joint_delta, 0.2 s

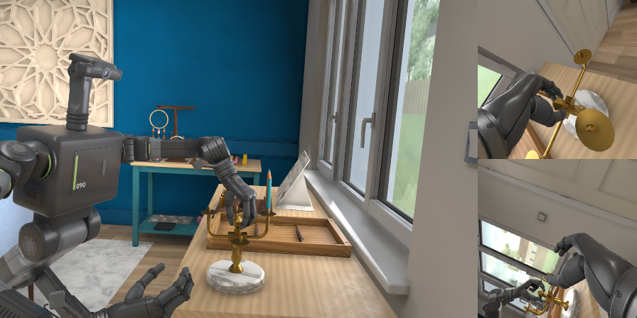R joints 64 59 -87 74 -129 -57 -51, 584 -279 168, 11 90 42, 99 -15 5, 50, tips 15 14 125, 24 79 125, 6 79 125, -10 40 66, -21 39 59. L joints 101 28 -86 93 63 -73 56, 593 55 175, -1 1 -100, -98 22 1, 22, tips 15 -26 124, 24 -64 125, 6 -63 125, -10 -43 56, -22 -41 51. Torso joints 198. Base. Camera 939 -850 499, -36 92 -14, 93 37 5

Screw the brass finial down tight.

R500500500500500499500499t500500500i500500500m500500500r500501500l500500500 L481534525460645612164485t501489498i499506498m500505498r500499500l500500500 B500500500
